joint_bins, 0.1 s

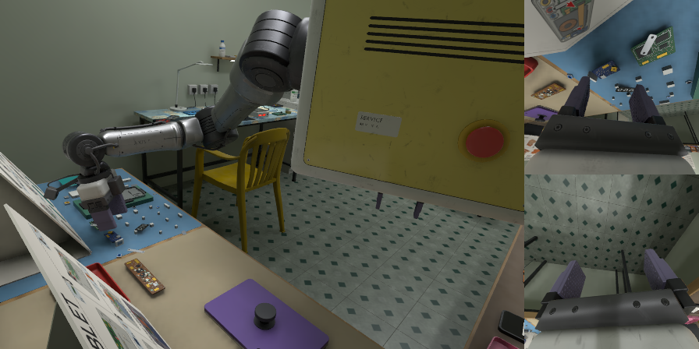R joints 81 18 -116 99 -104 64 -94, 447 -35 908, 0 0 -100, 0 -100 0, 94. L joints 50 35 129 108 -65 -101 -38, -7 591 906, 13 -25 -96, 89 45 0, 64. Torso joints 445. Base. Camera -499 28 1310, 87 34 -37, 40 -91 9

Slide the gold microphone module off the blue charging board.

128 128 128 128 128 128 128 255 129 129 129 128 128 130 126 67 128 128 128 128
